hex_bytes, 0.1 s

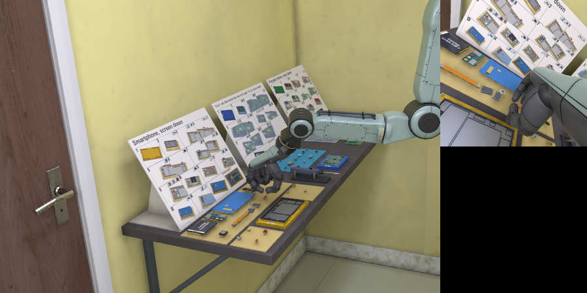R 90 611 1487, 0 100 -1, -82 1 58, 0, tips 22 44 128, 25 69 131, 8 52 90, -13 48 79. Base. Camera 649, -2 29 96, 100 9 0

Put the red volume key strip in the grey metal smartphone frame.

796849817800800800FF6800800800800800800800800800800800800800800800
